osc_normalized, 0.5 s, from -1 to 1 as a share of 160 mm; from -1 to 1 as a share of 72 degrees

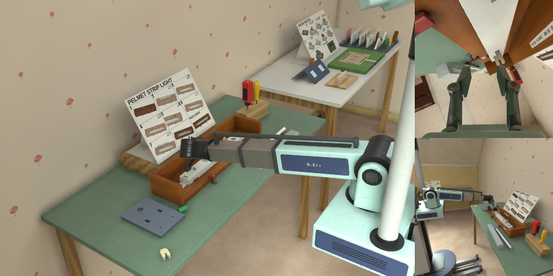R 737 -105 97, 10 -82 -57, 92 -14 37, 44. Base. Camera -223 1178 1107, 53 -68 -50, -81 -59 -5

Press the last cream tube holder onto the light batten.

[-0.273, 0.804, -0.032, 0.176, -0.403, -0.163, 0.08, 0.000, 0.000, 0.000]
